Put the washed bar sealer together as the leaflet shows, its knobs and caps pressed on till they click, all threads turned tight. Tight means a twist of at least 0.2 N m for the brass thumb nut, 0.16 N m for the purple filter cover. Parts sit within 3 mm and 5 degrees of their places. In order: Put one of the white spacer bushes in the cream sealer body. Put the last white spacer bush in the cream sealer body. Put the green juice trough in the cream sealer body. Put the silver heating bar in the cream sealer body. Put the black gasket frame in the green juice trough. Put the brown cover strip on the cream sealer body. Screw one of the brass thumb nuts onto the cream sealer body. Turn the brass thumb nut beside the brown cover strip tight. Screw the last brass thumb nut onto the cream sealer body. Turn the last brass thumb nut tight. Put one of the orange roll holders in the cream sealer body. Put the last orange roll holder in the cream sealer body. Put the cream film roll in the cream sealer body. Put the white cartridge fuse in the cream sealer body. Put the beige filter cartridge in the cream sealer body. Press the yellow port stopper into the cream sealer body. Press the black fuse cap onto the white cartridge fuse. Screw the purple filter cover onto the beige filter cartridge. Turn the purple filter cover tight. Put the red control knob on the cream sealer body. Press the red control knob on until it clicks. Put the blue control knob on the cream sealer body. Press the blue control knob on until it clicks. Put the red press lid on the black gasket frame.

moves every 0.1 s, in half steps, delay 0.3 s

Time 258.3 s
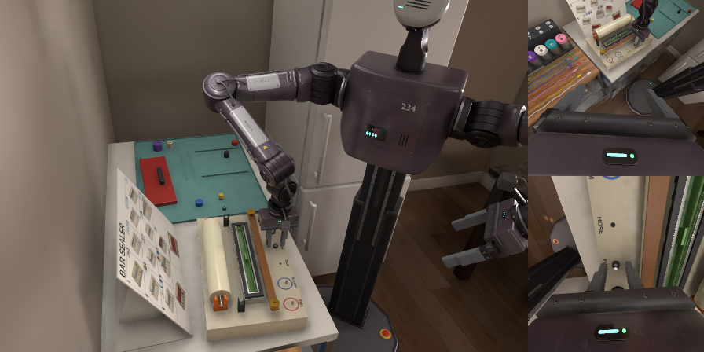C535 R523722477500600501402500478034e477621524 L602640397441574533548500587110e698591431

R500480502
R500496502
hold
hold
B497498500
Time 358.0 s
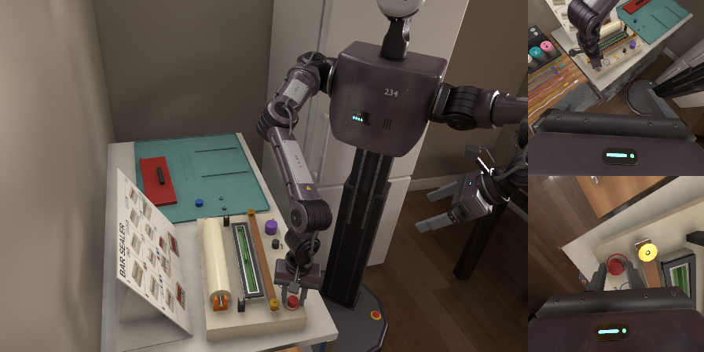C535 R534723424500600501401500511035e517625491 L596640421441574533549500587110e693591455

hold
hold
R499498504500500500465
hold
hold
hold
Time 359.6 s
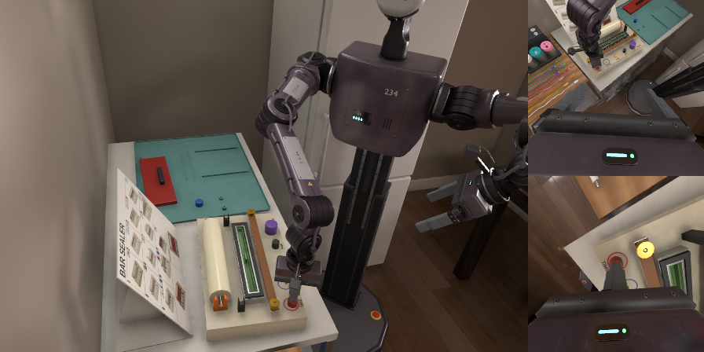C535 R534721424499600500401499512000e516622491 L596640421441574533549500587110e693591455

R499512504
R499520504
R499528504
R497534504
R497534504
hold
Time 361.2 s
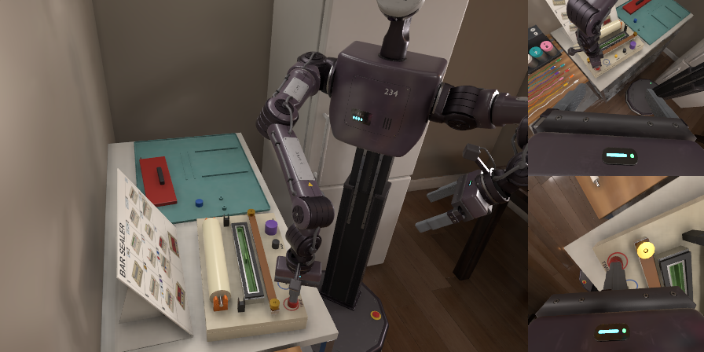C535 R534721424500600500401499512000e517623491 L596640421441574533549500587110e693591455

R492452521500500500540
R485460542500500500540
R473468572500500500536e429472539
R460476596e417464557
R453482613e412464572
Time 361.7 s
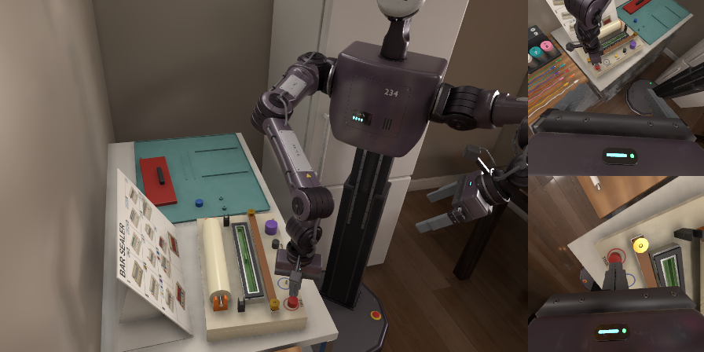C535 R533714425499600500401499512007e512619492 L596640421441574533549500587110e693591455

R449486620e418476581
R447492622e425482591
R443496619
R442496617
R436500618
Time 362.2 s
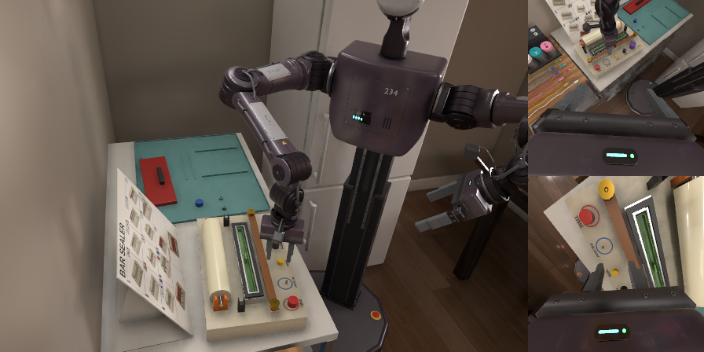C535 R522708451499600499401499512043e488610511 L596640421441574533549500587110e693591455

R432506615
R428510612
R425512607
R424514605
R421518600
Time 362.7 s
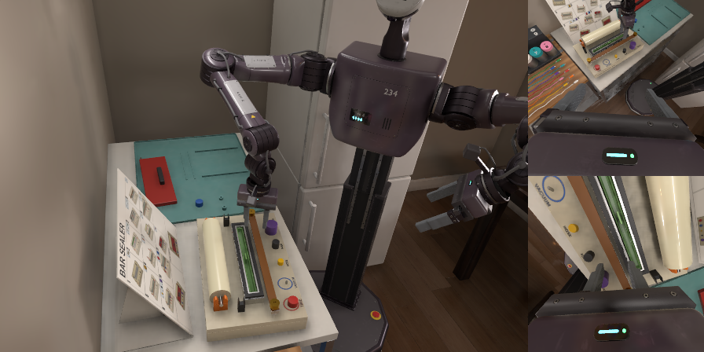C535 R507708480499600499401499512043e472609543 L596640421441574533549500587110e693591455

R419522600500502500500
R417526598
R414528593
R413530589502500500500
R416532585
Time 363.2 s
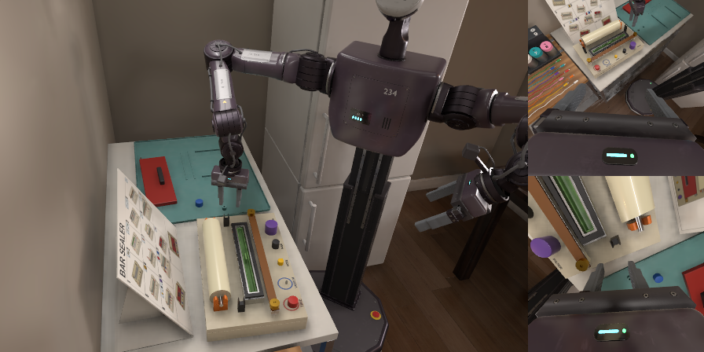C535 R483713511500600499401500512043e473615579 L596640421441574533549500587110e693591455

R429536569
R446536554
R469534533
R489530514
R499520504
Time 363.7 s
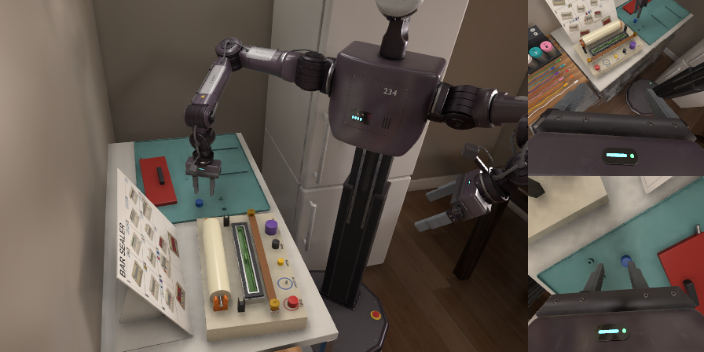C535 R460722534500600500401500513043e480618597 L596640421441574533549500587110e693591455

R502512500
hold
hold
hold
hold
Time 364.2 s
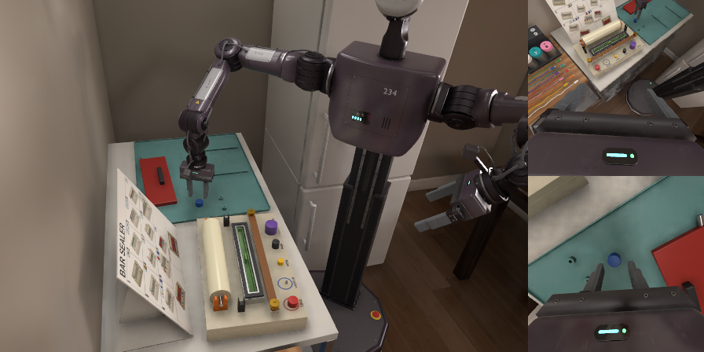C535 R456729539500600500401500513043e479618596 L596640421441574533549500587110e693591455

hold
R504498499
R505498497
hold
hold
hold
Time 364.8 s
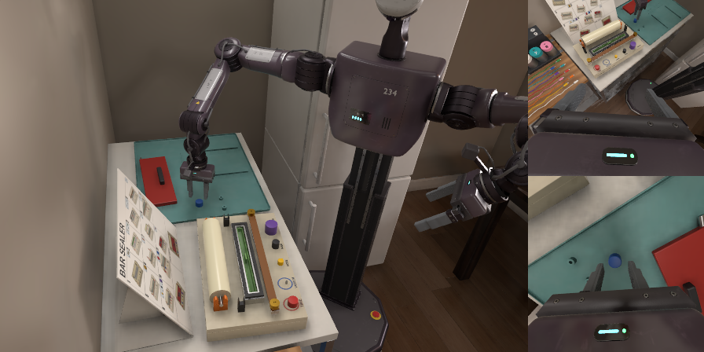C535 R456729538500600500401500513043e479618596 L596640421441574533549500587110e693591455

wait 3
R504516503
R505534503
R504536503
R502530500
R502518500
hold
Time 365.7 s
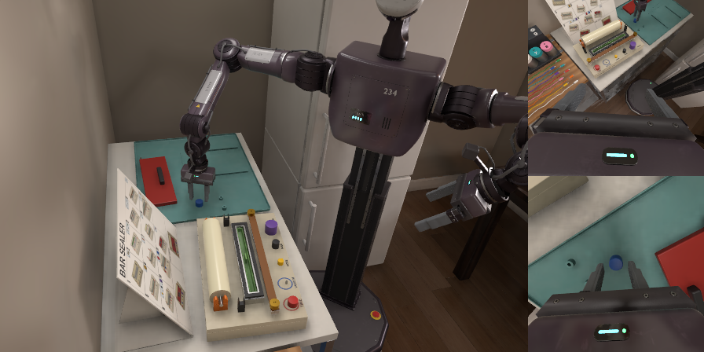C535 R456732539500600500401500513043e478618593 L596640421441574533549500587110e693591455

hold
hold
R502498500498500500474
hold
R502498502500500500500
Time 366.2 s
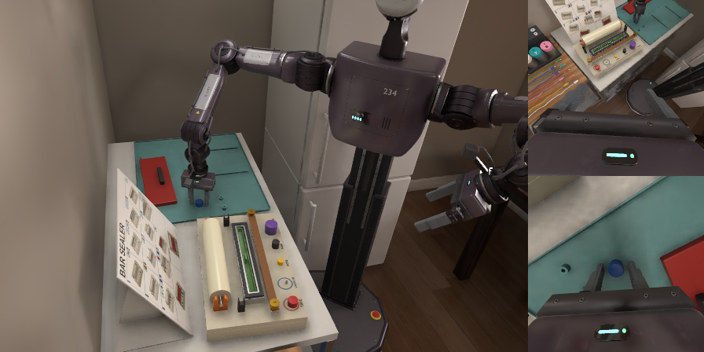C535 R457738539500600500401500513043e477618591 L596640421441574533549500587110e693591455

hold
hold
hold
R502488500
R502466500
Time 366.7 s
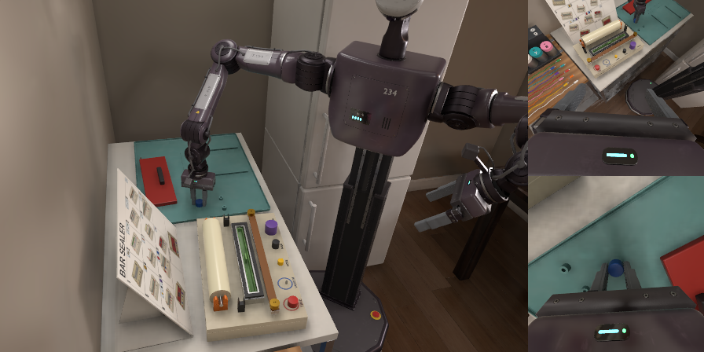C535 R457738539500600500401500513027e477618591 L596640421441574533549500587110e693591455

R509450496
R521446486
R538448473
R553448460
R568452444
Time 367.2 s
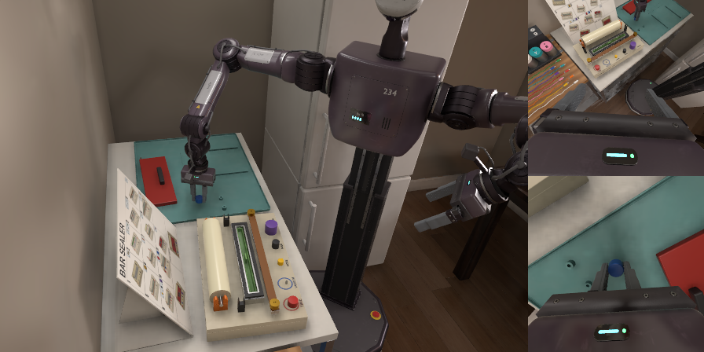C535 R457731538500600499401500513027e479618595 L596640421441574533549500587110e693591455

R579458432
R586464426
R590470420
R591474412
R590478408
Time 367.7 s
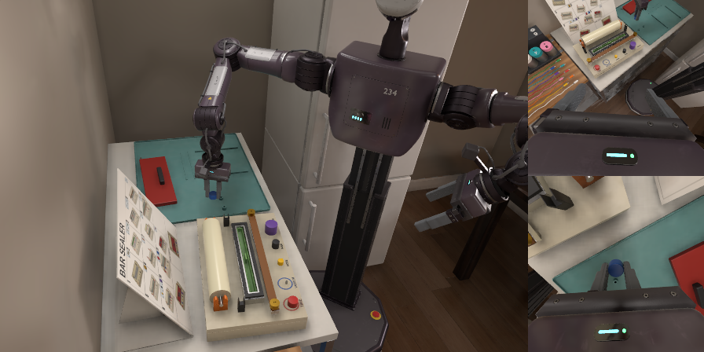C535 R473718525500600499401500513027e477617592 L596640421441574533549500587110e693591455

R586482405e482492368
R583484402e495490360
R577486399
R574488395
R573492392e535496366
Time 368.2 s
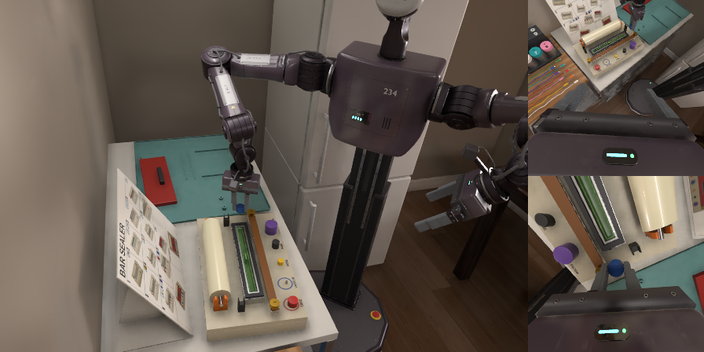C535 R497712500500600500401500513027e470616564 L596640421441574533549500587110e693591455

R567494389e551482369
R561498388e561488380
R554504393e566502393 Le495502495
R548508404
R539514420
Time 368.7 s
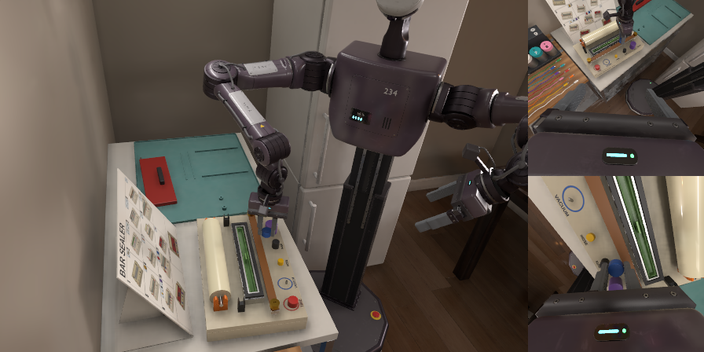C535 R517709470500600500401500513027e478614527 L596640421441574533549500587110e693591455

R526522442
R516524460
R508528479
R504530491
R500526498
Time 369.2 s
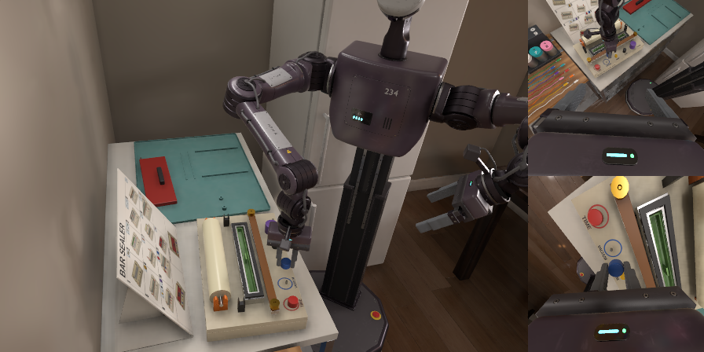C535 R529713445500600500401500513027e494616505 L597640421441574533548500587110e693591455

R500516502
R499508504
hold
hold
hold
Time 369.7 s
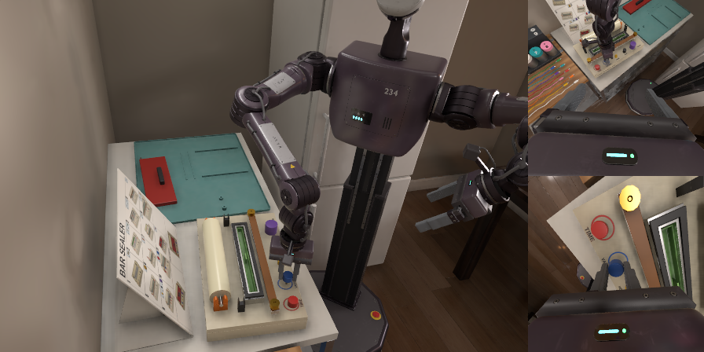C535 R531720441500600500401500513027e498621501 L596640421441574533549500587110e693591455

hold
hold
R497498505
hold
hold
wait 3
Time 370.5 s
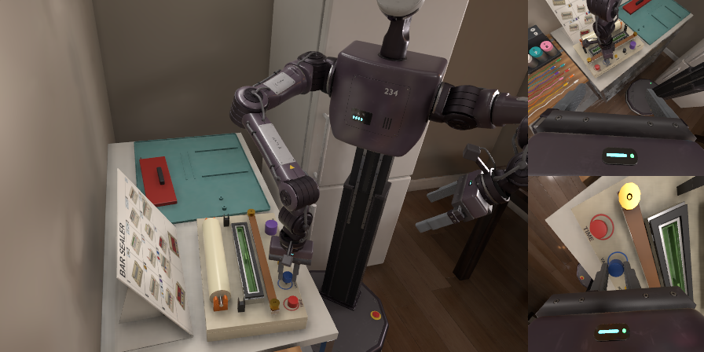C535 R530720441500600500401500513027e498621502 L596640421441574533549500587110e693591455

hold
R499508504502500500500
R499516504
R499520504
R497518504
R499510504
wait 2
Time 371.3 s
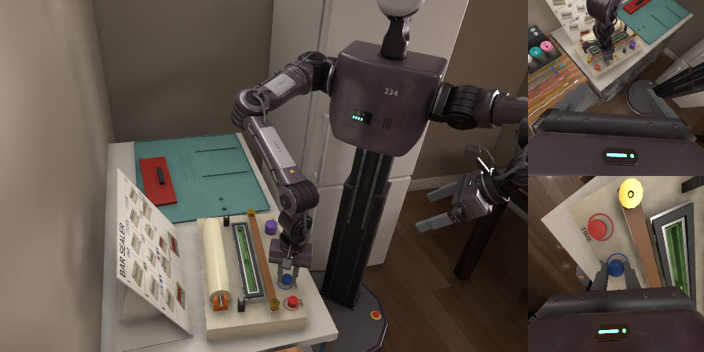C535 R530723441500600501401500513027e499623501 L596640421441574533549500587110e693591455

hold
R499502504500500500510
R499502504500500500508
hold
hold
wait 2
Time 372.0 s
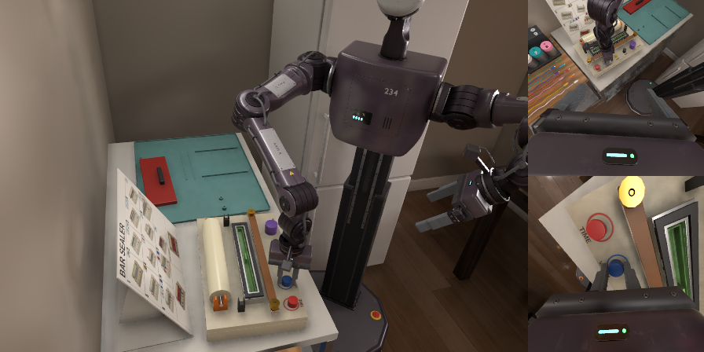C535 R530725441500600500401500513027e499623501 L596640421441574533549500587110e693591455

R500494502
R500474502e503482495
R499460504
R499470504498500500500
hold
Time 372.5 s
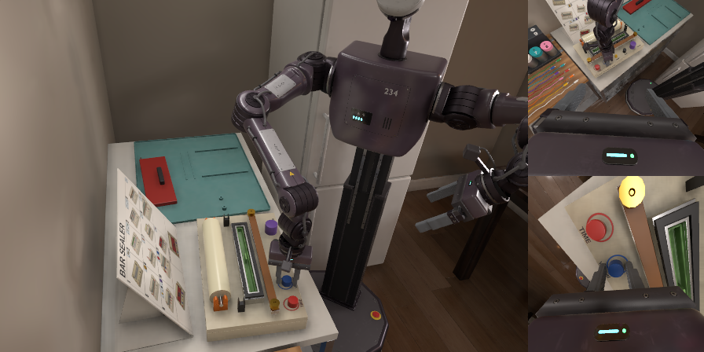C535 R530725441500600501401500513035e499624501 L596640421441574533549500587110e693591455

hold
hold
hold
R499498504500500500465
hold
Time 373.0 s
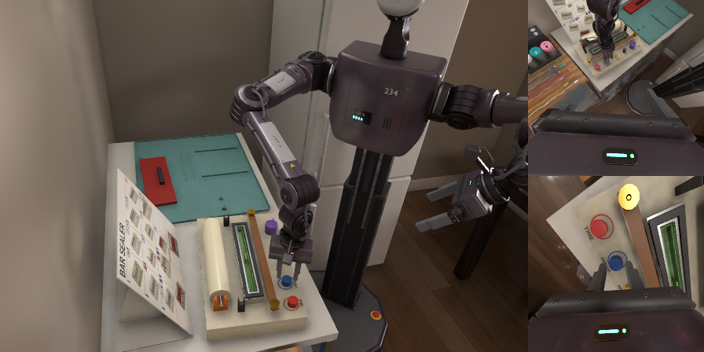C535 R530719441500600500401500513035e498620501 L596640421441574533549500587110e693591455

hold
hold
hold
hold
hold
hold
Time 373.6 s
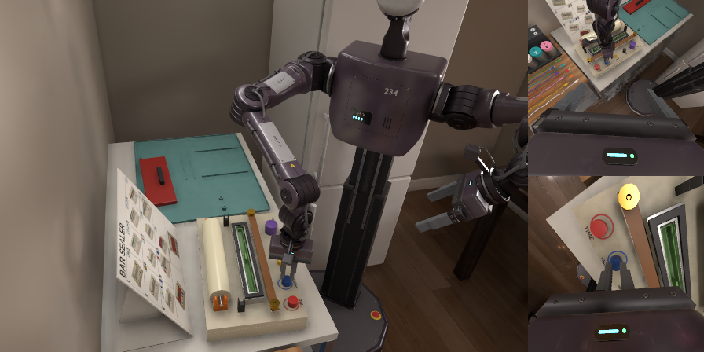C535 R530719441500600500401500513006e498620501 L596640421441574533549500587110e693591455

hold
R500504502
R500508502
R499508504
R499506504
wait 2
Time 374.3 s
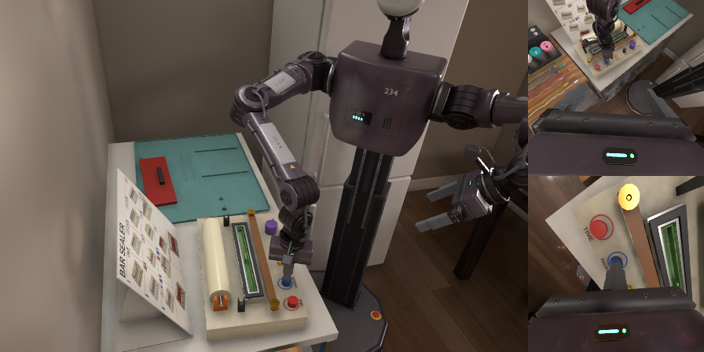C535 R530720441500600500401500513000e498620501 L596640421441574533549500587110e693591455

R499512504
R499520504
R499528504
R499534504
R499534504
R499532504
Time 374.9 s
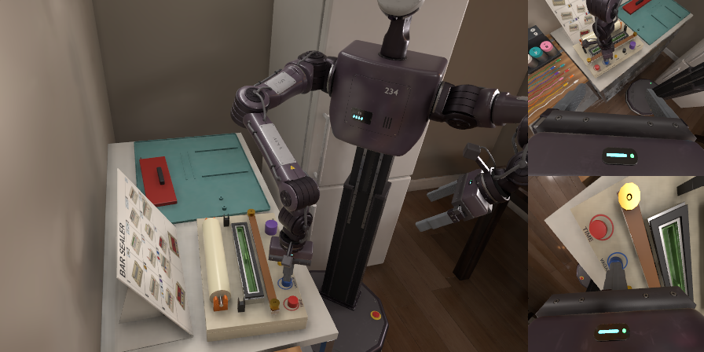C535 R530721441500600500401500513000e499621501 L597640422441574533549500587110e693591455

R499524504
R499512504
R499508504
R499502504
hold
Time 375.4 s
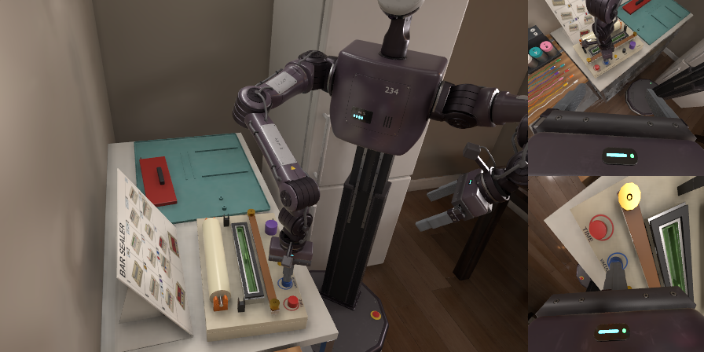C535 R530721441500600500401500513000e499621501 L597640421441574533549500587110e692591455

hold
R499480504500500500534
R497460505
R491456516
R483464535500498500500e473476523
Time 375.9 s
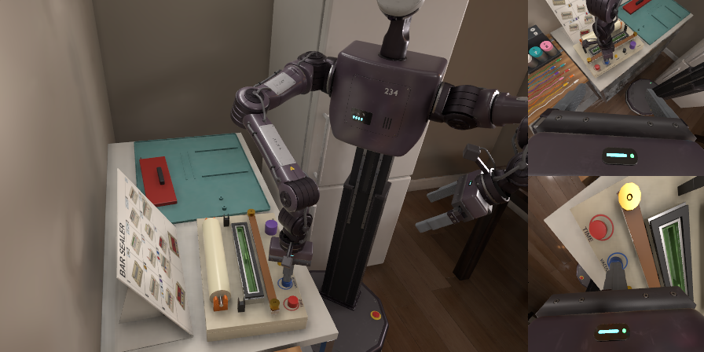C535 R530721441500600500401500513000e499621501 L596640421441574533548500587110e693591455

R465476560500494500500e456476544
R451484582500492500500
R439490598500492500500
R436494607500492500500
R434498607500490500500e445492599
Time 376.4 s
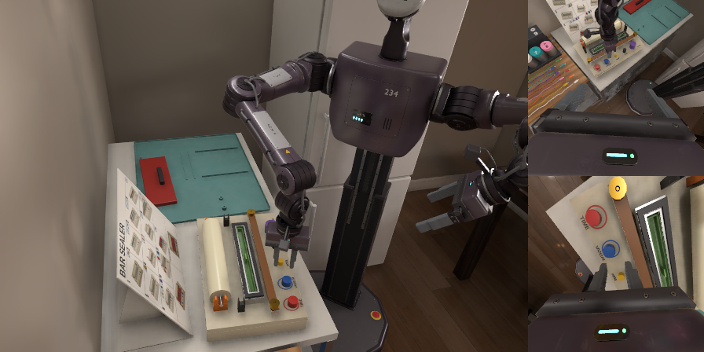C535 R526712448500600500401500510034e491615508 L597640421441574533548500587110e693592455

R432498607500490500500e454490605
R430498606500490500500e463496613
R429500602500490500500e472496617
R427502602502490500500
R423502601502492500500
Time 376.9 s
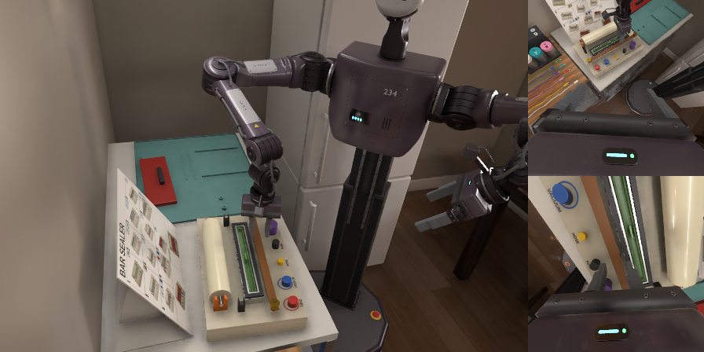C535 R510710473500600500400500503034e474612535 L596640421441574533549500587110e693591455

R421502600500492500500
R421502598500490500500
R421504598502490500500
R418504596502490500500
R414506591500490500500
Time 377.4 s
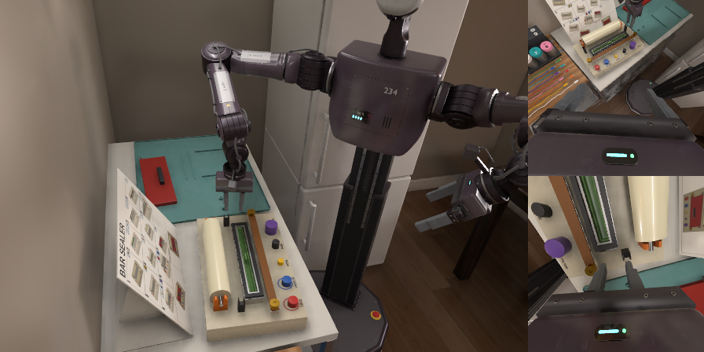C535 R489711501500600500400500494034e471613571 L596640421441574533549500587110e693591455

R415506589500490500500e536516566
R415506589500490502500e534520556
R413506589500490502500
R411508586502490502500
R410510584502490500500
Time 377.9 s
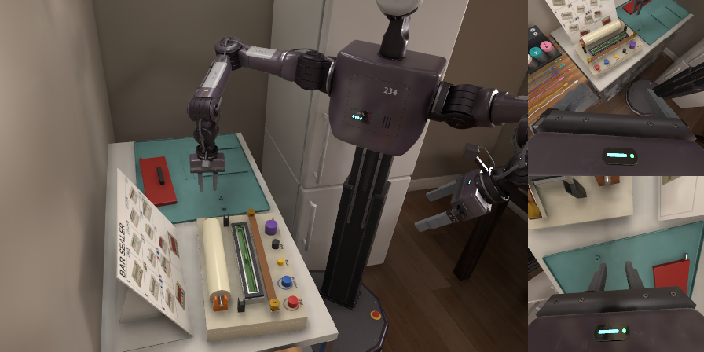C535 R464712530501600500401501483034e480618597 L596640421441574533549500587110e693591455

R406510581500490500500
R405510579500490502500
R407512575500490502500
R414514572502490502500
R431518560502492502500
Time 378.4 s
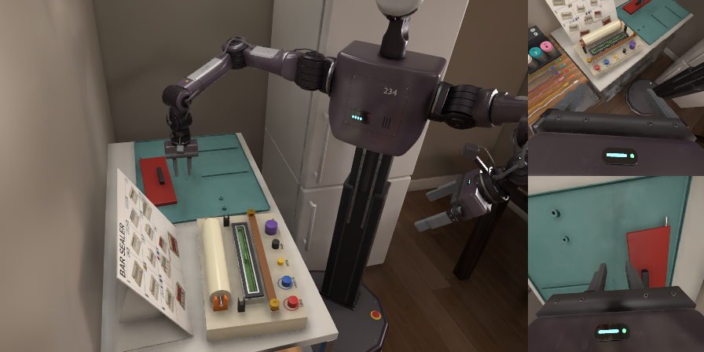C535 R438715554501600500403501474034e484619604 L596640421441574533548500587110e693591455

R451522541
R473524523500498502500
R490524510
R499518504
R504510501
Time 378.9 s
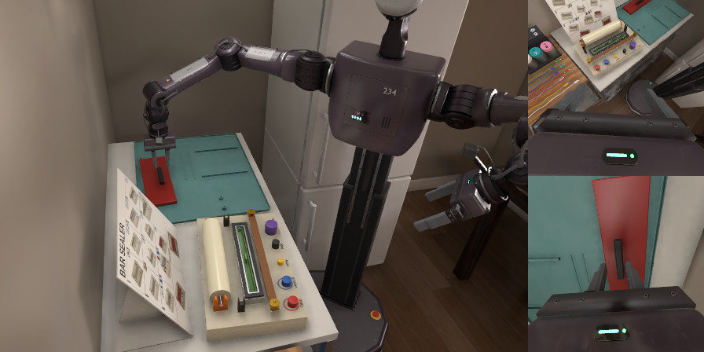C535 R417720571501600500405500467034e479617595 L596640421441574533549500587110e693591455

hold
R504500501
hold
hold
hold
